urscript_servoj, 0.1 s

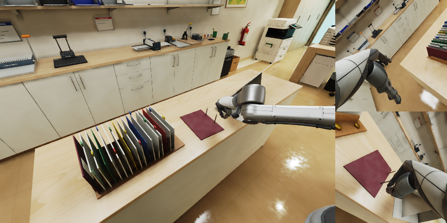R joints 45 88 -63 120 42 -46 39, 618 -444 114, 13 -29 -95, 93 36 2, 0, tips 17 42 133, 19 55 136, 7 48 72, -11 44 64. L joints 0 84 45 129 91 -99 35, 429 499 378, 0 0 -100, -100 -1 0, 104, tips 9 10 133, 25 -112 135, 6 -113 135, -11 -113 131. Torso joints 735. Base. Head -14 38. Camera 137 -21 587, 76 -19 -62, -24 -97 0
servoj([0.7933, 1.5434, -1.1011, 2.0906, 0.7391, -0.8059, 0.6726]) # right
rq_move(255) # right
set_thumb([0.017, 0.042, 0.133]) # right
set_index([0.019, 0.055, 0.136]) # right
set_middle([0.007, 0.048, 0.072]) # right
set_ring([-0.011, 0.044, 0.064]) # right
servoj([-0.0021, 1.4703, 0.7889, 2.2463, 1.5947, -1.7296, 0.6165]) # left
rq_move(0) # left
set_thumb([0.009, 0.010, 0.133]) # left
set_index([0.025, -0.112, 0.135]) # left
set_middle([0.006, -0.113, 0.135]) # left
set_ring([-0.011, -0.113, 0.131]) # left
set_torso([0.735])
set_base([0.000, 0.000, 0.0000])
set_head([-0.2428, 0.6616])

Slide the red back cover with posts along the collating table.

servoj([0.6920, 1.5776, -1.1176, 2.1048, 0.6509, -0.7256, 0.7180]) # right
rq_move(254) # right
set_thumb([0.018, 0.044, 0.133]) # right
set_index([0.019, 0.053, 0.135]) # right
set_ring([-0.011, 0.044, 0.063]) # right
servoj([-0.0016, 1.4727, 0.7824, 2.2455, 1.5918, -1.7252, 0.6167]) # left
set_base([0.000, 0.000, -0.0001])
